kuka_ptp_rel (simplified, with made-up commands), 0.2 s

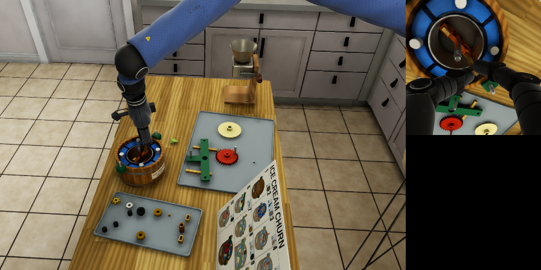R joints 105 14 -134 71 -65 22 -152, 936 -203 129, -3 -16 -99, 46 -88 13, 37, tips 0 -10 175, 15 8 176, -15 90 178. Torso joints 870. Base. Camera 581 627 947, 14 -73 -67, -98 -20 1

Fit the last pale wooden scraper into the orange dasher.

PTP_REL {A1 -0.67, A2 -2.86, A3 -1.47, A4 -2.82, A5 -2.16, A6 1.27, A7 -0.84}
GRIP(21.7)
